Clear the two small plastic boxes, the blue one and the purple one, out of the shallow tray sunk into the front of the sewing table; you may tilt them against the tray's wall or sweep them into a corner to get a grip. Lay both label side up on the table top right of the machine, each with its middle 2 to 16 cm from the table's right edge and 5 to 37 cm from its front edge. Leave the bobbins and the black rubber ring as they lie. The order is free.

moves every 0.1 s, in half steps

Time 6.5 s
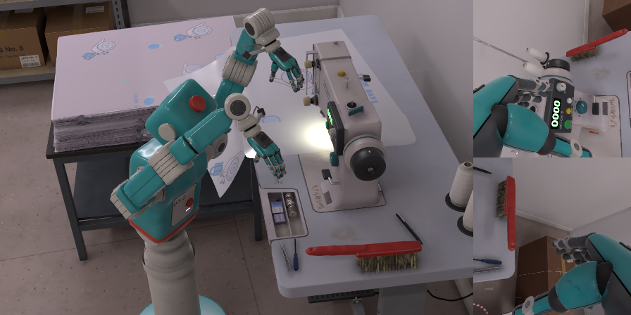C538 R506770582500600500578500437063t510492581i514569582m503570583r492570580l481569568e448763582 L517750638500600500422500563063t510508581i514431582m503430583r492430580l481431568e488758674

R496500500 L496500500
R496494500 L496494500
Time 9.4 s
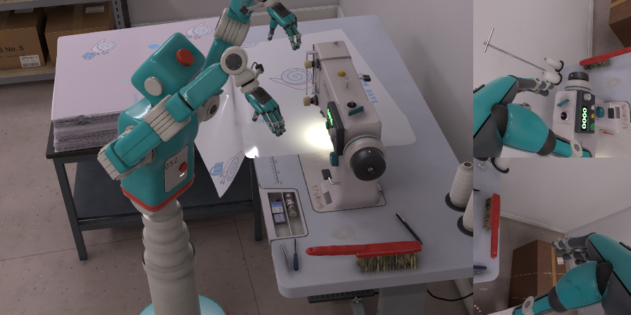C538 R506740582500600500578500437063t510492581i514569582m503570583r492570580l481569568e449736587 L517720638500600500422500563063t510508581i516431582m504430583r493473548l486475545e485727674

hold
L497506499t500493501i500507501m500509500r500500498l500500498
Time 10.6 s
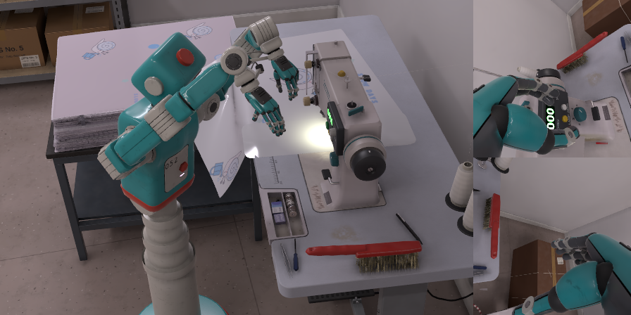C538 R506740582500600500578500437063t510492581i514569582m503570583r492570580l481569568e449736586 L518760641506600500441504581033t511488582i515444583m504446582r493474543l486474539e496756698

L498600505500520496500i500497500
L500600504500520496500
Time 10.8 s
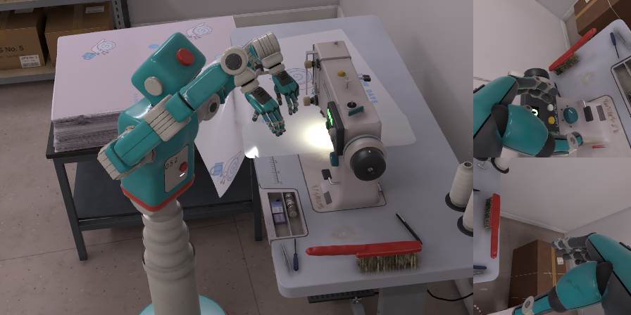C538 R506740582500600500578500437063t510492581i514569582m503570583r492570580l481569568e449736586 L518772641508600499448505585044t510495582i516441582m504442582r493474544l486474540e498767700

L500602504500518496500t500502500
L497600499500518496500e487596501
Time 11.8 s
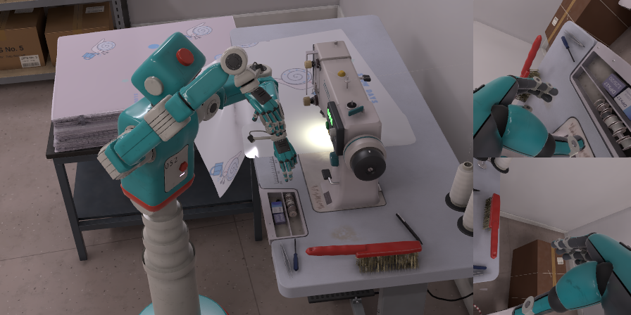C538 R506740582500600500578499437063t510492581i514569582m503570583r492570580l481569568e448735586 L516813627515599497476507597046t510497582i515441583m504441582r493474544l486474540e500784698

L489538459501510497500e514574455
L485550443501514497500
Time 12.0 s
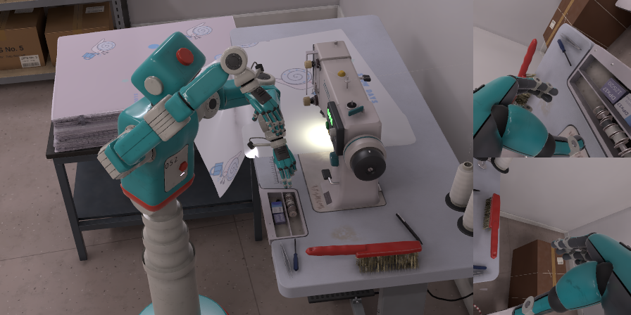C538 R506740582500600500578499437063t510492581i514569582m503570583r492570580l481569568e448735586 L516817623516599496479507598046t510497582i515441583m504441582r493474544l486474540e501791694

L483554440501516497500
L484550446500516496500
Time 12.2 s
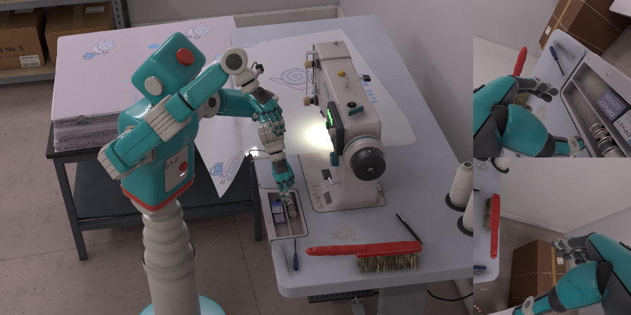C538 R506740582500600500578500437063t510492581i514569582m503570583r492570580l481569568e448735586 L514823616517599496485507599046t510497582i515441583m504441582r493474544l486474540e502800687

L487546460500510496500
L491540473499504498500
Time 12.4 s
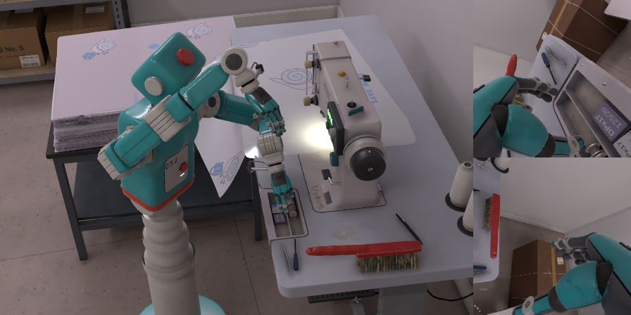C538 R506740582500600500578499437063t510492581i514569582m503570583r492570580l481569568e448735586 L513828611518598495490507599046t510497582i515441583m504441582r493474544l486474540e501805682

L494534485500502500500
L495528493
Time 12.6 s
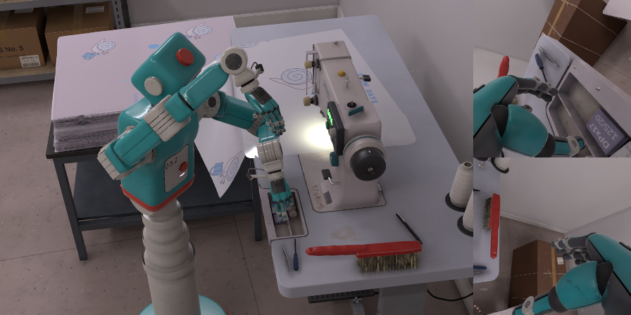C538 R506740582500600500578499437063t510492581i514569582m503570583r492570580l481569568e448735586 L513832609518598495490507599046t510497582i515441583m504441582r493474544l486474540e500807681

L497516499
hold
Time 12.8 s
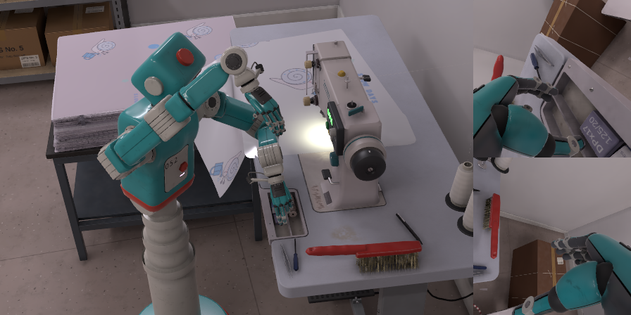C538 R506740582500600500578499437063t510492581i514569582m503570583r492570580l481569568e448735586 L513834609518598495491507599046t510497582i515441583m504441582r493474544l486474540e500808681

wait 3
L497498499
L496496500
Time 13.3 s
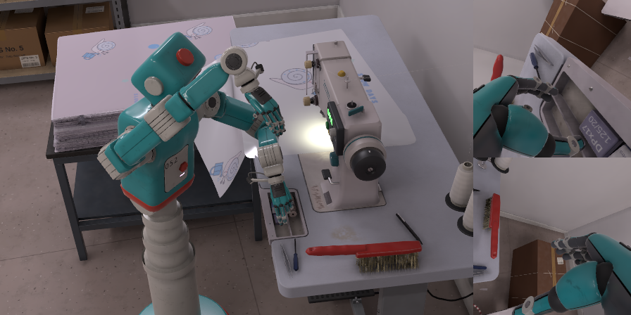C538 R506740582500600500578500437063t510492581i514569582m503570583r492570580l481569568e448735586 L513834609518598495490507599046t510497582i515441583m504441582r493474544l486474540e500808681

hold
hold
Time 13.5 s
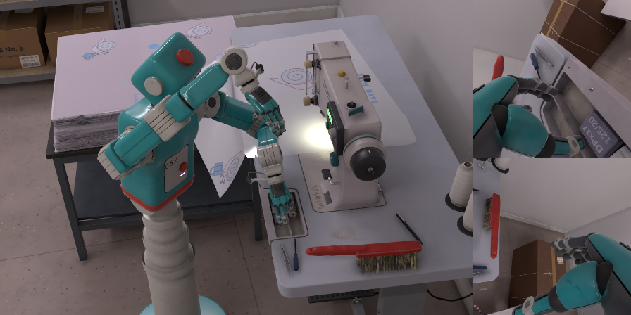C538 R506740582500600500578500437063t510492581i514569582m503570583r492570580l481569568e448735586 L513834609518598495490507599046t510497582i515441583m504441582r493474544l486474540e500808681

L493506505488502498500
L489512511480504498500
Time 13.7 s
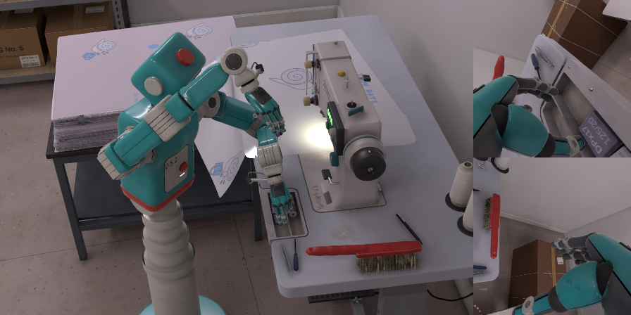C538 R506740582500600500578500437063t510492581i514569582m503570583r492570580l481569568e448735586 L512835609518598492491510599046t510497582i515441583m504441582r493474544l486474540e499808682

L491512510481502497500
L494512507487502499500
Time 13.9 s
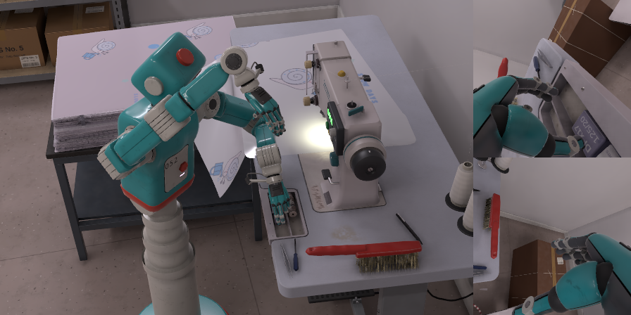C538 R506740582500600500578499437063t510492581i514569582m503570583r492570580l481569568e448735586 L512836610519597484492517598046t510497582i515441583m504441582r493474544l486474540e497807686

L496512502
L497510499497500499500
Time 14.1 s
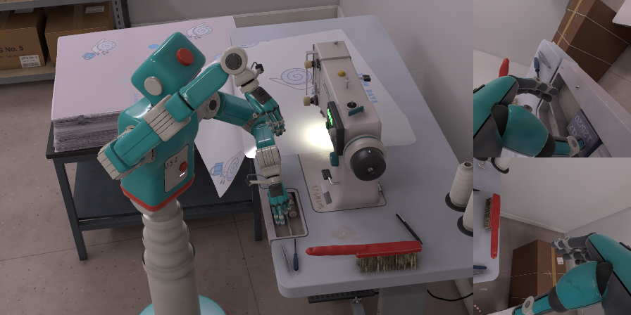C538 R506740582500600500578499437063t510492581i514569582m503570583r492570580l481569568e448735586 L512838610519596482493520598046t510497582i515441583m504441582r493474544l486474540e496807687

L499506492
L498504486
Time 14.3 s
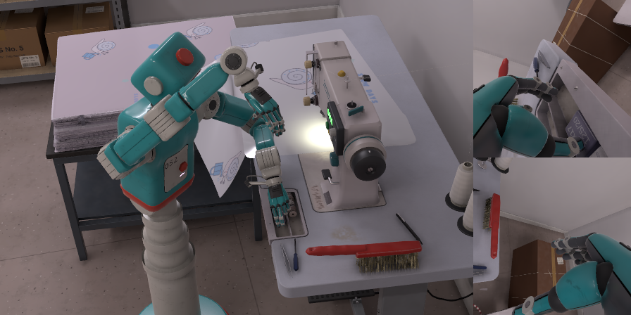C538 R506739582500600500578499437063t510492581i514569582m503570583r492570580l481569568e449735586 L512838610519596481493521598047t509498582i515441583m504441582r493474544l486474540e496808686

L500504478
L501504476t502498501
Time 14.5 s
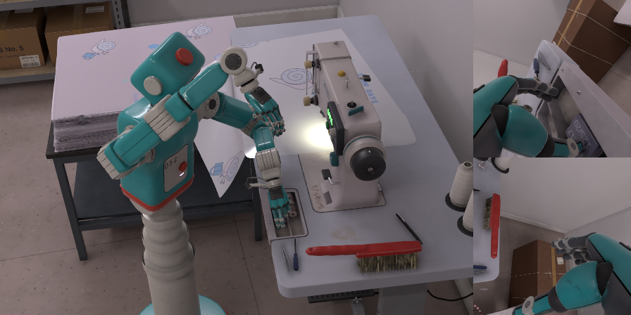C538 R506740582500600500578499437063t510492581i514569582m503570583r492570580l481569568e449735586 L512838608519596481493520598048t508499582i515441583m504441582r493474544l486474540e496809684

L501502478
L500502480500500500500t503497501
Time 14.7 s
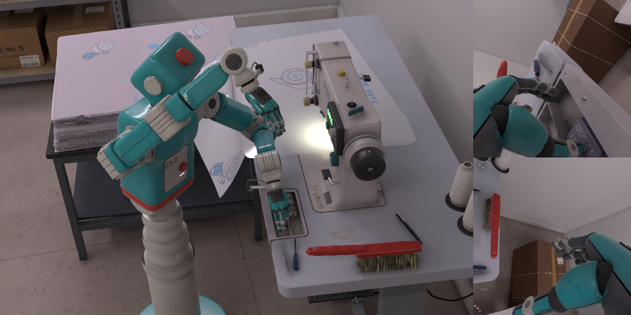C538 R506740582500600500578500437063t510492581i514569582m503570583r492570580l481569568e449735586 L512838605519596482493520598049t507500582i515441583m504441582r493474544l486474540e496811682

L499496487507498501500t504495501
L498492494514498503500
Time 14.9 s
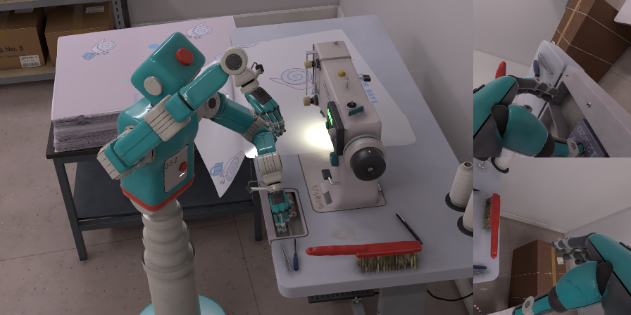C538 R506740582500600500578500437063t510492581i514569582m503570583r492570580l481569568e449735586 L512838604519597484492518598047t509498582i515441583m504441582r493474544l486474540e497811679

L497494508518498501500
L496498521518496501500t500501500
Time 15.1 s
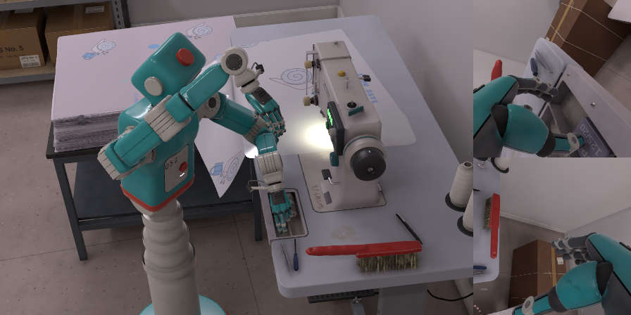C538 R506740582500600500578500437063t510492581i514569582m503570583r492570580l481569568e449735586 L512837605518598491491511599045t511496583i515441583m504441582r493474544l486474540e498811678

L496500528518496501500
L496502526516498502500t499502499
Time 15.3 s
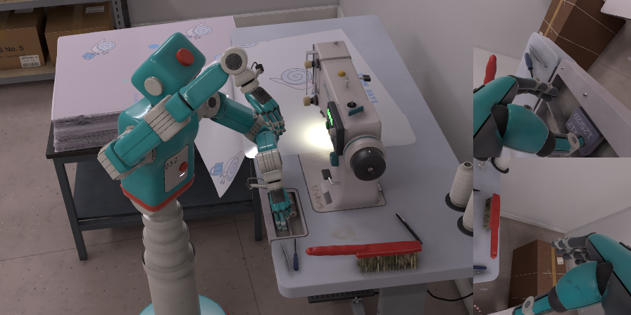C538 R506740582500600500578499437063t510492581i514569582m503570583r492570580l481569568e448735586 L512837608518598498490504599046t511497583i515441583m504441582r493474544l486474540e499810679

L495502515509498501500
hold
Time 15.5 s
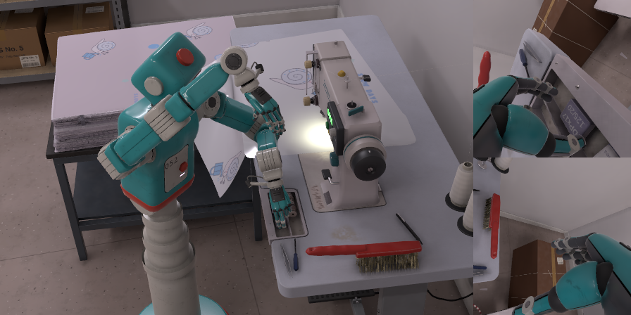C538 R506740582500600500578499437063t510492581i514569582m503570583r492570580l481569568e448735586 L512838610517598501489501599046t510497582i515441583m504441582r493474544l486474540e499809679

L498498501502500499500
hold
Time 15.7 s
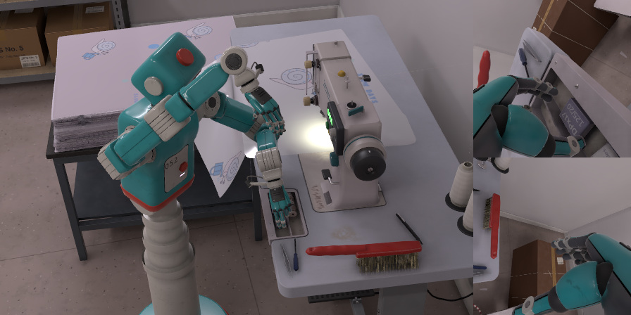C538 R506740582500600500578500437063t510492581i514569582m503570583r492570580l481569568e448735586 L512838610517598502489500599047t510498582i515441583m504441582r493474544l486474540e499809679

hold
L497502503
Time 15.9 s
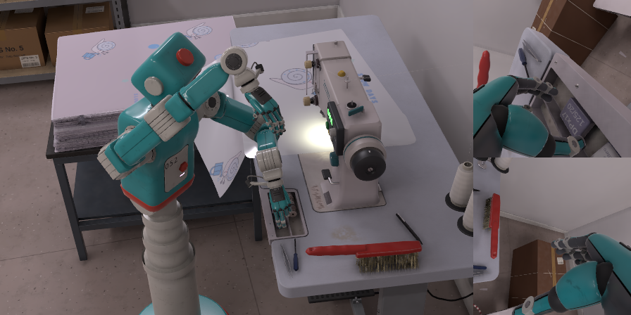C538 R506740582500600500578500437063t510492581i514569582m503570583r492570580l481569568e448735586 L512838610517598502489500599047t510498582i515441583m504441582r493474544l486474540e499809679

L499504507
L498510505
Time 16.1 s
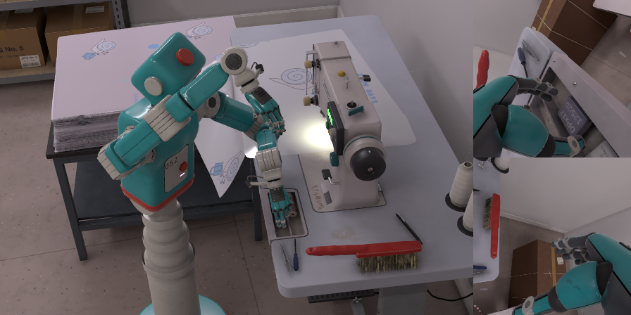C538 R506740582500600500578500437063t510492581i514569582m503570583r492570580l481569568e448735586 L512838611517598502489500599047t510498582i515441583m504441582r493474544l486474540e499809680

L496514502
L496514500
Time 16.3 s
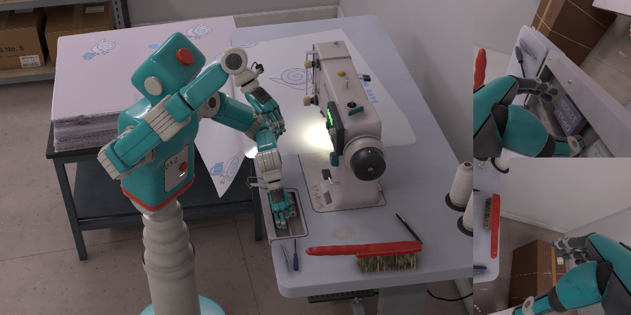C538 R506740582500600500578499437063t510492581i514569582m503570583r492570580l481569568e448735586 L512840611517598502489500599047t510498582i515441583m504441582r493474544l486474540e498809680

L498510501
L498504501
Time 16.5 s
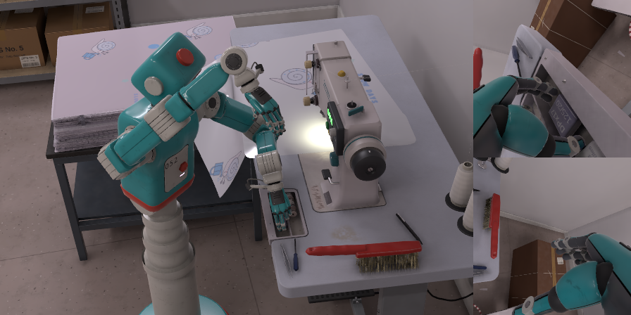C538 R506740582500600500578500437063t510492581i514569582m503570583r492570580l481569568e448735586 L512841611517598502489500599047t510498582i515441583m504441582r493474544l486474540e498810680

hold
hold
Lt500493500i500504499m500506500
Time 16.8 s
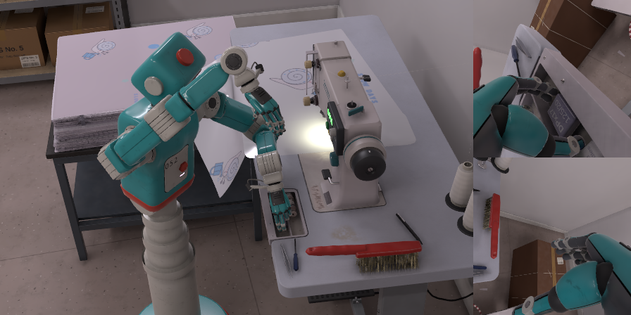C538 R506740582500600500578500437063t510492581i514569582m503570583r492570580l481569568e448735586 L512842611517598502489500599047t510498582i515441583m504441582r493474544l486474540e498810680

Li500510499m500511500
hold
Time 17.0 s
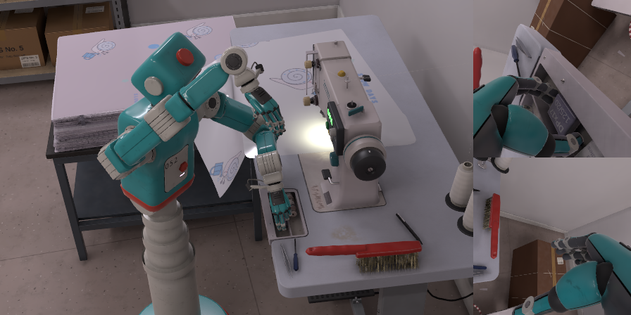C538 R506740582500600500578500437063t510492581i514569582m503570583r492570580l481569568e448735586 L512842611517598502489500599038t510493582i515445582m504446582r493474544l486474540e498810680

Lt500495500i500505500m500505500
Lt500499500
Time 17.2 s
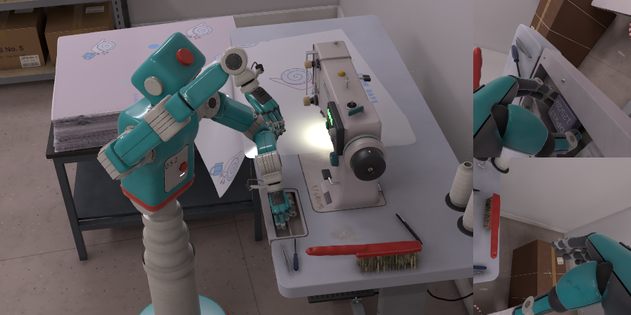C538 R506740582500600500578500437063t510492581i514569582m503570583r492570580l481569568e448735586 L512842611517598502489500599032t510492582i516450582m504450583r493474544l486474540e498810680

Lt500492499i500502500m500502499r500500499l500500499
Lt501485498i499506499m500506498r500500498l501500498
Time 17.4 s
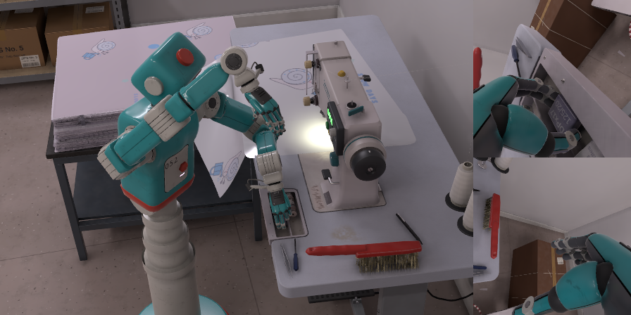C538 R506740582500600500578499437063t510492581i514569582m503570583r492570580l481569568e448735586 L512842611517598502489500599031t510491582i516450582m504450582r493474544l486474539e498810680

L497500499t501481497i499508499m500508498
L497498499i499509499r500500498
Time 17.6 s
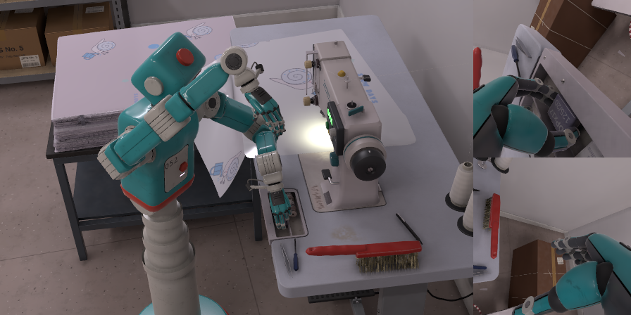C538 R506740582500600500578499437063t510492581i514569582m503570583r492570580l481569568e448735586 L512842611518598502489500599030t510489582i515450583m504450582r493474542l486474538e498810680

L498484501t501482496i499510498m499510497r500500498l500500498
L498470501
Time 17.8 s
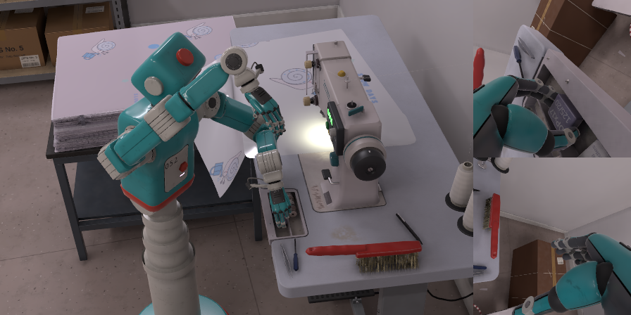C538 R506740582500600500578500437063t510492581i514569582m503570583r492570580l481569568e448735586 L512839611518598502489500599029t510489582i515450583m504450582r493474541l486474537e498809680

L502456495500498500500r500500498
L510450487500494500500i500510498r500500498l500500498
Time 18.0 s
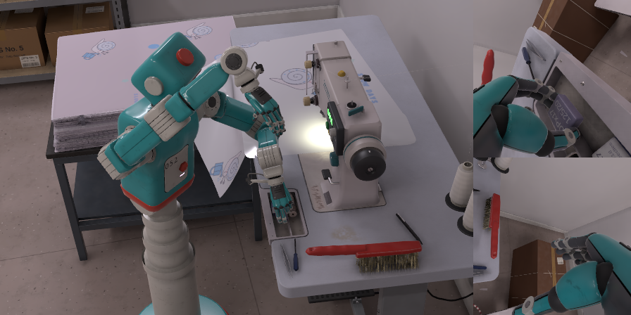C538 R506740582500600500578499437063t510492581i514569582m503570583r492570580l481569568e448735586 L513835610517598502488500599029t510490582i515450583m503451582r493474540l486474536e500808680

L533462469500488500500
L555480451500480500500
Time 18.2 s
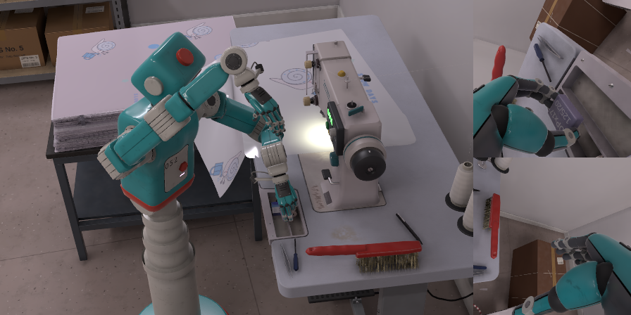C538 R506740582500600500578499437063t510492581i514569582m503570583r492570580l481569568e448735586 L518831606517598503482500598029t510490582i516450583m503451582r493474539l486474535e502808675

L566492440500474500500
L570496438499474498500i499509498r500499499l500499499
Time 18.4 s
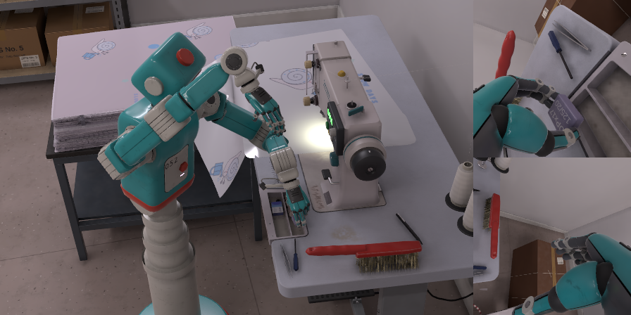C538 R506740582500600500578500437063t510492581i514569582m503570583r492570580l481569568e448735586 L526831599516599505472500596029t510490582i516450583m504451582r493474539l486474535e503809667

L565498442499476498500
L557500450499478498500
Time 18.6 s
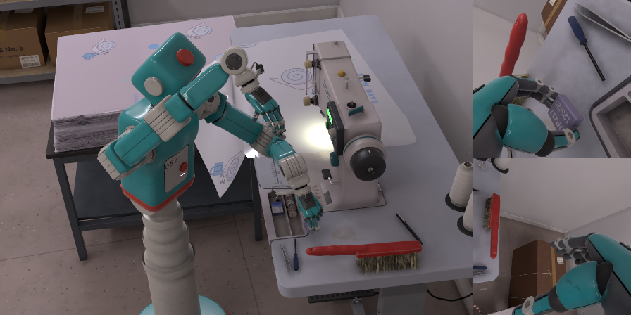C538 R506740582500600500578499437063t510492581i514569582m503570583r492570580l481569568e448735586 L533831593516599506464500593029t510490582i515450583m504451582r493473538l486473534e505808659

L549502456499480498500
L541508463500484500500
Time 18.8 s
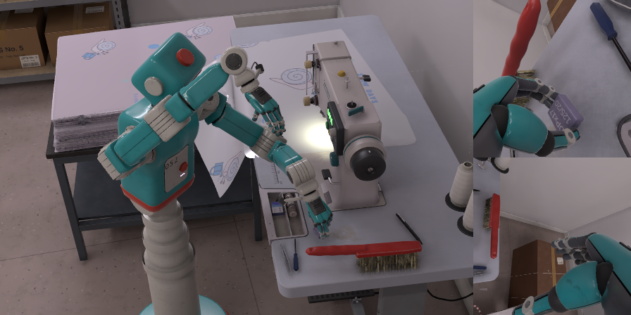C538 R506740582500600500578499437063t510492581i514569582m503570583r492570580l481569568e448735586 L538831589516599507458500591029t510490582i515450583m504451582r493473538l486473534e505806652

L527518476
L512526488499498498500
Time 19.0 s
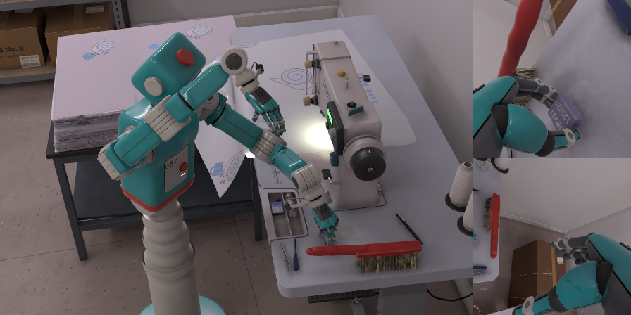C538 R506740582500600500578499437063t510492581i514569582m503570583r492570580l481569568e448735586 L541834586515599508456500590029t510490582i515450583m504451582r493473538l486473534e505805648

L503524497
L498518501
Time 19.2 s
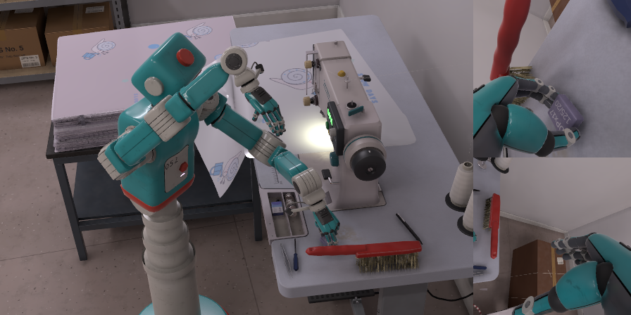C538 R506740582500600500578499437063t510492581i514569582m503570583r492570580l481569568e448735586 L541836586515598508456500590029t510490582i515450583m504451582r493473538l486473534e504806647

L496508502
hold
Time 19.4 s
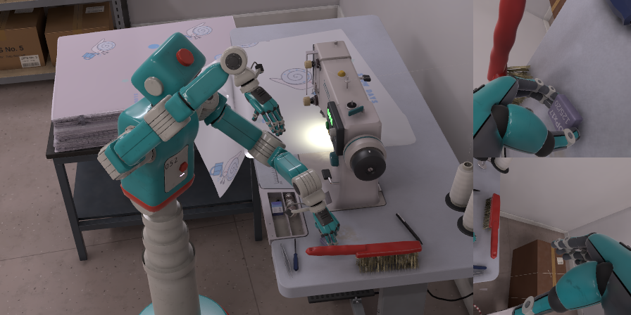C538 R506739582500600500578499437063t510492581i514569582m503570583r492570580l481569568e448735586 L541837586516598507456500590029t510490582i515450582m503451582r493473538l486473534e504806647

hold
Lm501509498r500499499l500499499
Lt501486497i500507499m500507499
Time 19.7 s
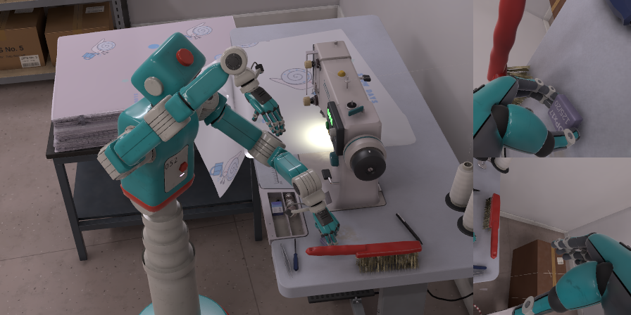C538 R506740582500600500578499437063t510492581i514569582m503570583r492570580l481569568e448735586 L541837586516598507456500590029t510490582i515451582m504451582r494473538l486473534e504806647

Lt500495500i500502500m500502500r500500499l501500500
L496498502t500501500i500499500m499499500r500501501l500501501
Lt500503500i500497500m499497500
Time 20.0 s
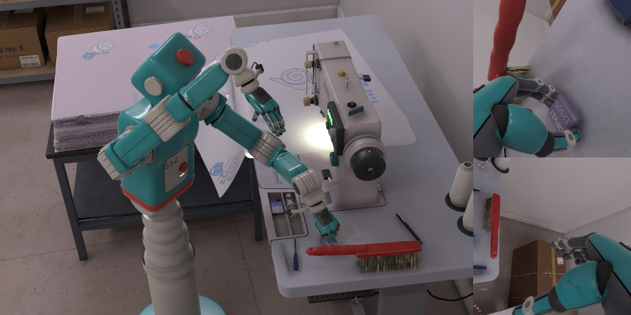C538 R506740582500600500578500437063t510492581i514569582m503570583r492570580l481569568e448735586 L541837586516598508456500590032t510491582i515449583m504450583r494473538l486473534e504806647

L496494502t500505500i500495500m500495500
L496486502t500515499i500484500m500484499r500500502l500501501
